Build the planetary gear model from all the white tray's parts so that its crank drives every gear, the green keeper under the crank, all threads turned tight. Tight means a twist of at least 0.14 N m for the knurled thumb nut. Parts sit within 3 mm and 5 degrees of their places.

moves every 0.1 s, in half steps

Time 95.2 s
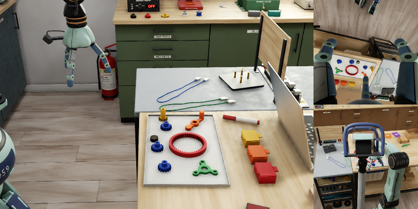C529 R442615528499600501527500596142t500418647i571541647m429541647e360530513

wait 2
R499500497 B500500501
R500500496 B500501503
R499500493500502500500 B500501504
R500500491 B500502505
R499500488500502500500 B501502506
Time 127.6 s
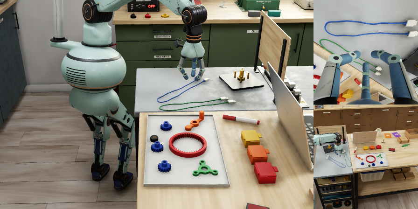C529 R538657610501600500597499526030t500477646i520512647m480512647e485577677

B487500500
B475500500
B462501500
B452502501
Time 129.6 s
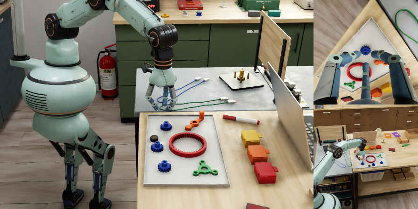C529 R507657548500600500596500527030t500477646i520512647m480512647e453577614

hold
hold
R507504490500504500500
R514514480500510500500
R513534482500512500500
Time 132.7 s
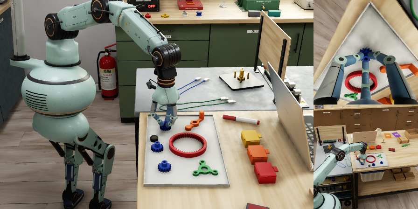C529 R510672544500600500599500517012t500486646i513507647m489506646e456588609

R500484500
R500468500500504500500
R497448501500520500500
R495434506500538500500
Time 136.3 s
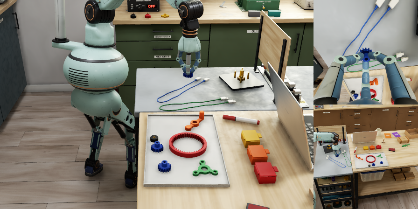C529 R537654618500600500580500440012t500487645i513507647m489506646e484565682

B542466500
B544464500
B544465500
B542466500
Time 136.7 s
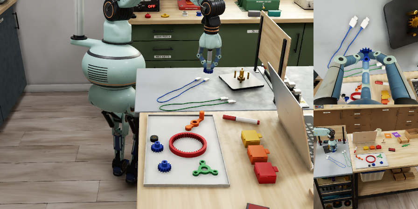C529 R560654629500600500580501440012t500487645i513507647m489506646e505565692

B540467500
B537470500
B533473500
B528477500
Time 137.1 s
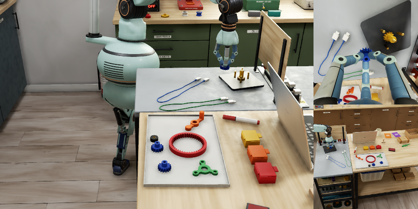C529 R578654637500600500580501440012t500487645i513507647m489506646e525565701

B522483500
B515489500
Rt501509496i481492489m515495492 B507494500
hold
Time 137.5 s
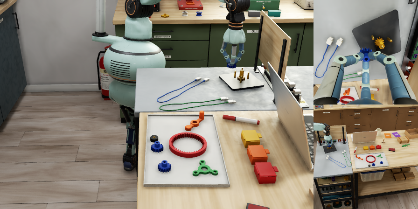C529 R584654641499600500580501439012t500487645i513507647m489506646e533565705

hold
hold
hold
hold
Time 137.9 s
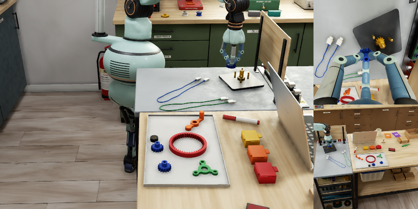C529 R584654640500600500580500440012t500486646i513507647m489507646e532565705

hold
hold
R514500503
R530498506
R547498508
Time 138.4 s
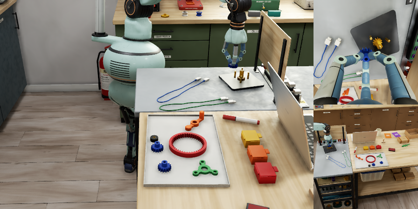C529 R587653641500600500580501440012t500486646i513507647m489507646e534566705

R556498508
R555498510499500497500
R549498509
R538498505
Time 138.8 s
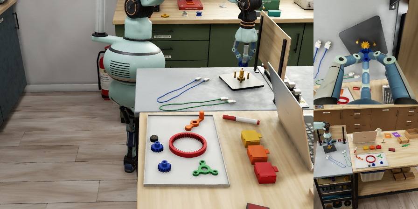C529 R599653643500600500580500439012t500486646i513507647m489507646e540573705

R527500504500500500500
R514500503
hold
hold
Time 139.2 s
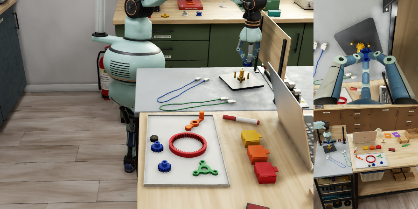C529 R602653643500600500580500440012t500486646i513507647m489507646e542576704

hold
hold
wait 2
R511506505499504497500
R519512512497506492500t501508496m514495493
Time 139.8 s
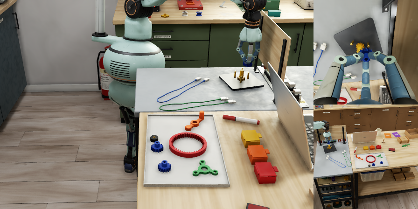C529 R602653643501600500579500439012t500486646i513507647m489507646e542575705

R513520509
R505524503
R502528501
R500526500
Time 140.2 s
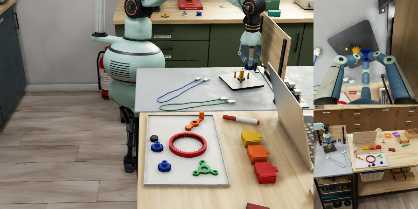C529 R605658645504600499578496437012t500486646i513507647m489507647e543576705

R500522500
R500518500
R500516500
R500516500
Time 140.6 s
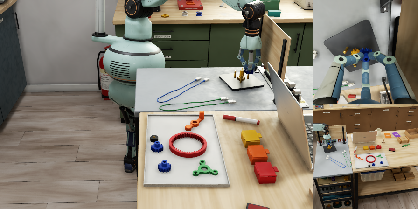C529 R605663645504600499578496437012t500486646i513507647m489507647e543577705

R500518500
R500520500
R500518500
R500514500
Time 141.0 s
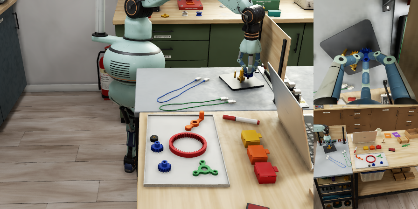C529 R605667645504600499578496437012t500486646i513507647m489507647e544578704

R500512500
R500512500
R500512500
R500510500
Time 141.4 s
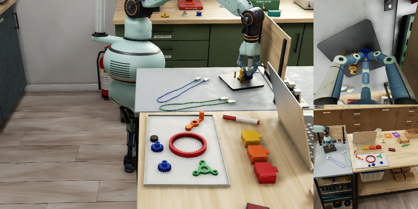C529 R605669645504600499578496437012t500486646i513507647m489507647e544579704

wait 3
Rt501504498i490496495m508497497
Rt500501500i499500500m501500500
Rt500498500i502501500m498501500
Rt500496500i503502500m496502500
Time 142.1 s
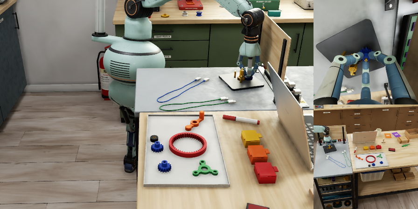C529 R605670645504600499578496437015t500485646i514508647m487507647e544579704

Rt500492500i506504499m492505499
Rt500492500i506504499m492505499
Rt500495501i504502500m495503500
Rt500498500
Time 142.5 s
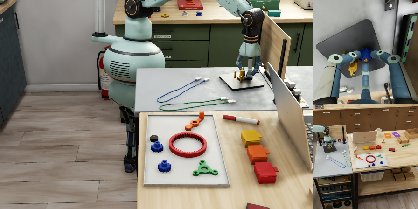C529 R605670645504600499578496437029t500478646i519511646m481511646e544579704

R500492500501500503500
R500478500502500505500
R498462499502500505500
R496444498
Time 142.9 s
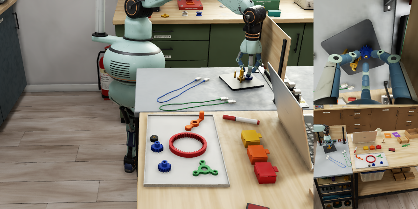C529 R605667645501600500578499437031t500477646i520511647m480512647e544580704

R479444496
R451464491
R439482488
R441494488
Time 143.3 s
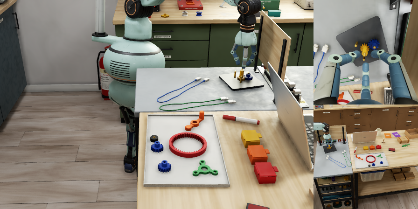C529 R596657643501600500578499437031t500477646i520511647m480512647e539571705

R455498491
R468500493501500503500
R479500496
hold
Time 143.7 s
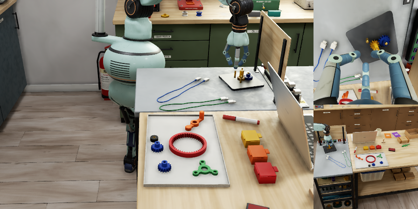C529 R588657642500600500578500438031t500477646i520511647m480512647e535567705

R498500499
hold
hold
B498502500
B493506500
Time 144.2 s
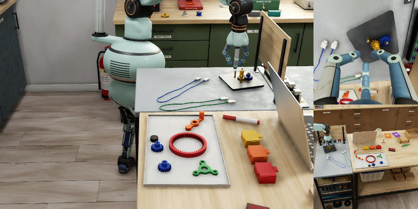C529 R588657641500600500578500437031t500477646i520511647m480512647e535567705

B485511500
B478517499
B471523499
B466528500
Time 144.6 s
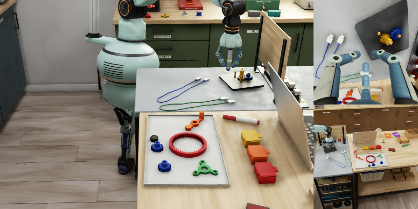C529 R578657636500600500578500437031t500477646i520511647m480512647e525567700

B461531500
B458533499
B456535499
B455535499
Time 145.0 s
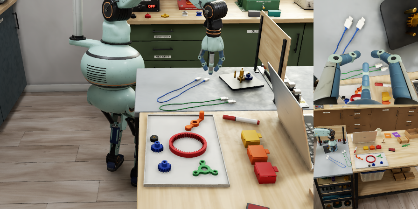C529 R557657626500600500578500437031t500477646i520511647m480512647e504567690

R499500502 B456535499
B458533499
B462530499
B467526500
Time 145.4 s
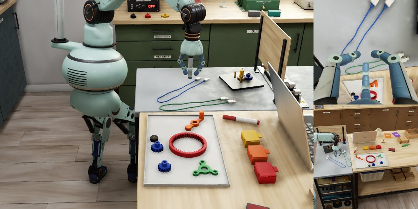C529 R537657616500600500578500437031t500477646i520511647m480512647e482567679

B473522500
B479517500
B486511499
B494504499
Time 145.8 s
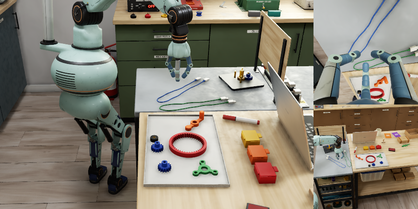C529 R523657610500600500578500437031t500477646i520511647m480512647e471567674

B495500500
B488499501
B477498500
B466497500
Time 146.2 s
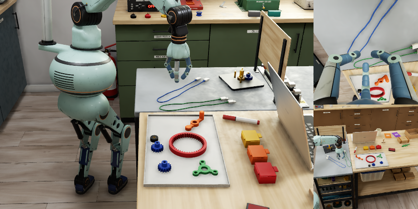C529 R522657606500600500578500437031t500477646i520511647m480512647e469567669

B457497500
B449496501
B443496501
B438495500
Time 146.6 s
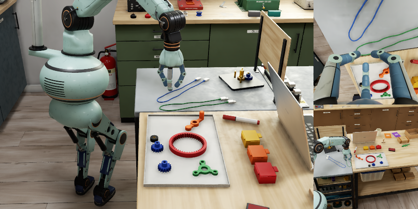C529 R515657586500600500578500437031t500477646i520511647m480512647e462567649

B435495500
B433494500
B434494501
B435495501
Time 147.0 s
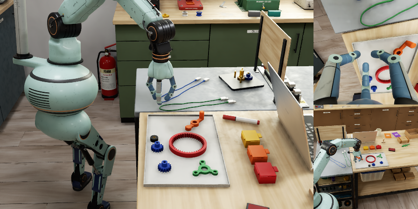C529 R505657562500600500578500437031t500477646i520511647m480512647e451567622

B438495501
B443495500
B451496500
B458497500
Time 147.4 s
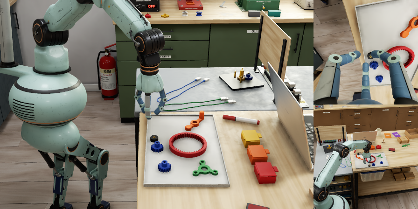C529 R495657534500600500578500437031t500477646i520511647m480512647e442567598

B467498500
B477498500
B488499500
hold
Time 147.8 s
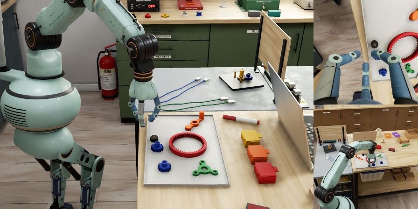C529 R491657524500600500578500437031t500477646i520511647m480512647e438567588

hold
hold
hold
hold
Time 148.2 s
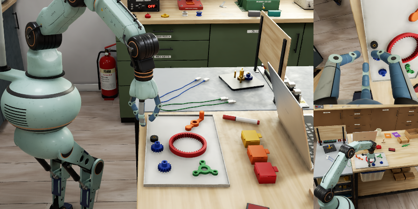C529 R491657525500600500578500437031t500477646i520511647m480512647e438567589

hold
hold
R512502486500494500500
R524504470500488500500
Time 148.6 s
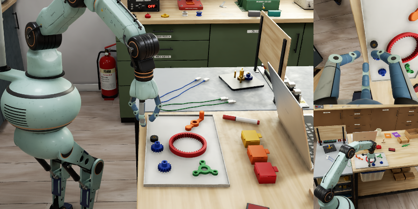C529 R492657524500600500579500439031t500477646i520511647m480512647e439569588

R536508455500486500500
R540508451500486500500
R534506459500486500500
R523504471498488499500
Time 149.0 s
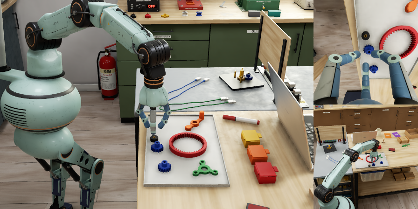C529 R500658514499600501585501447031t500477646i520511647m480512647e443584579

R512502484498492499500
hold
hold
hold
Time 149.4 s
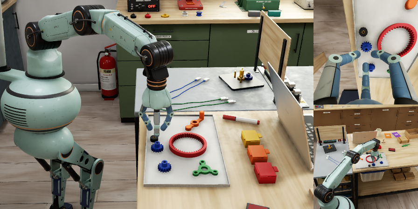C529 R501658512500600500587500451031t500477646i520511647m480512647e444588577

hold
R502518501
R503536504
R504548502
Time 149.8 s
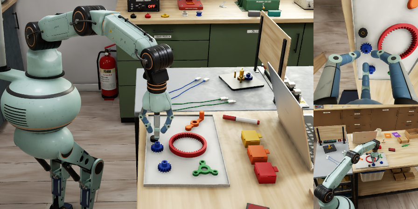C529 R502662513500600500587500450031t500477646i520511647m480512647e445589577

R504552502
R502544501
R500530500
R499516502
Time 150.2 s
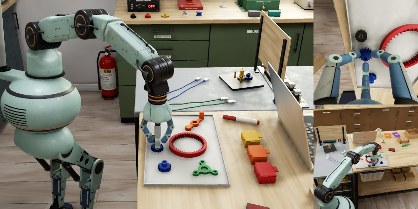C529 R502671513500600500587500450031t500477646i520511647m480512647e446592577

hold
hold
hold
Rt500504501i495497500m505497500
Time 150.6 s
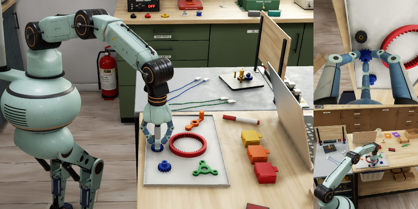C529 R502672513500600500587500450031t500477646i520511647m480512647e446592577

hold
Rt500505500i495497500m505497500
Rt500501499i498499499m502499499
Rt500505497i493496496m507496496
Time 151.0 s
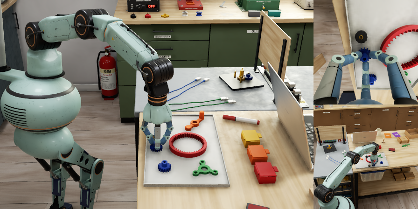C529 R502672513500600500587500450022t500481647i516509647m484509647e446592577

Rt500506497i492495495m508496495
Rt500507498i491495496m509495496
Rt500506498
Rt500506498i493496497m507496497
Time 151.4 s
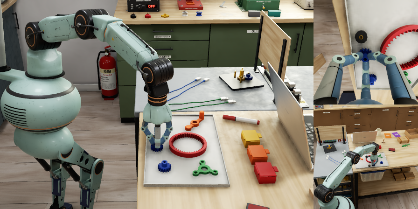C529 R502672513500600500587500450013t500484645i511507645m488507645e446592577

Rt500506497m507495496
Rt500507497
R501496498i493495496m508495496
R501482498
